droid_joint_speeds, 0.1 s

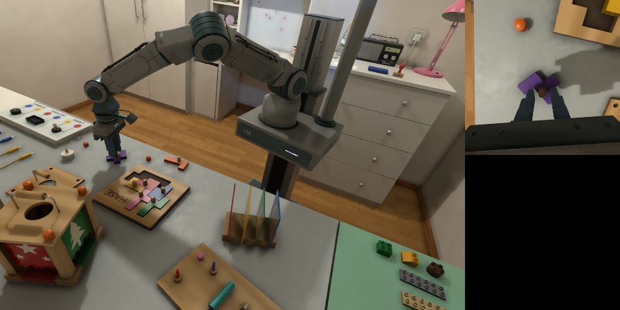R joints 12 61 -37 76 39 56 4, 580 -339 35, -1 0 -100, 87 50 -1, 26. Torso joints 482. Base. Camera 920 378 560, -68 -46 -58, -61 78 10

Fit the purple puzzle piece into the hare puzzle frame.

[-0.01, -0.01, 0.00, 0.02, 0.00, -0.01, 0.00, 0.76, 0.000, 0.000, 0.000, 0.00]
